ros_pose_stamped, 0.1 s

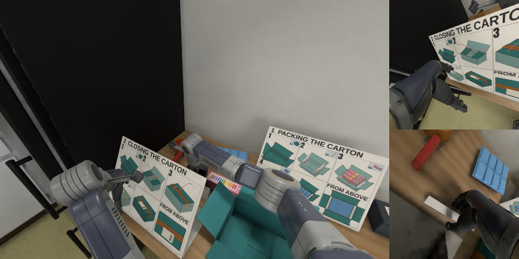R 615 -103 66, -32 27 -91, 70 -58 -42, 44, tips 15 18 124, 21 76 125, 4 76 125, -13 76 122, -28 78 109. L 491 146 210, 0 0 -100, -100 0 0, 96, tips 15 12 123, 21 -106 124, 4 -106 125, -13 -107 122, -28 -104 102. Base. Head -11 33. Camera 122 -18 683, 82 -17 -55, -20 -98 0
right_pose: {position: {x: 0.6149, y: -0.1028, z: 0.0665}, orientation: {x: -0.884, y: -0.415, z: 0.091, w: 0.196}}
right_gripper: {position: 0.0437}
right_thumb: {thumb_x: 0.0151, thumb_y: 0.0176, thumb_z: 0.1245}
right_index: {index_x: 0.0211, index_y: 0.0762, index_z: 0.1250}
right_middle: {middle_x: 0.0043, middle_y: 0.0764, middle_z: 0.1253}
right_ring: {ring_x: -0.0128, ring_y: 0.0762, ring_z: 0.1217}
right_little: {little_x: -0.0277, little_y: 0.0784, little_z: 0.1095}
left_pose: {position: {x: 0.4911, y: 0.1462, z: 0.2096}, orientation: {x: 0.707, y: -0.707, z: -0.001, w: 0.000}}
left_gripper: {position: 0.0960}
left_thumb: {thumb_x: 0.0150, thumb_y: 0.0120, thumb_z: 0.1231}
left_index: {index_x: 0.0211, index_y: -0.1057, index_z: 0.1242}
left_middle: {middle_x: 0.0040, middle_y: -0.1062, middle_z: 0.1253}
left_ring: {ring_x: -0.0125, ring_y: -0.1069, ring_z: 0.1215}
left_little: {little_x: -0.0281, little_y: -0.1044, little_z: 0.1022}
base: {forward: 0.0000, left: 0.0000, turn_left: 0.000}
head: {pan: -0.199, tilt: 0.578}

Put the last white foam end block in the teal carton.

right_pose: {position: {x: 0.6152, y: -0.1029, z: 0.0576}, orientation: {x: -0.884, y: -0.415, z: 0.090, w: 0.196}}
right_thumb: {thumb_x: 0.0152, thumb_y: 0.0176, thumb_z: 0.1245}
right_index: {index_x: 0.0211, index_y: 0.0763, index_z: 0.1255}
right_middle: {middle_x: 0.0043, middle_y: 0.0757, middle_z: 0.1252}
right_ring: {ring_x: -0.0128, ring_y: 0.0755, ring_z: 0.1217}
right_little: {little_x: -0.0277, little_y: 0.0786, little_z: 0.1095}
left_pose: {position: {x: 0.4910, y: 0.1461, z: 0.2098}, orientation: {x: 0.707, y: -0.707, z: -0.002, w: 0.000}}
base: {forward: 0.0001, left: 0.0001, turn_left: 0.000}
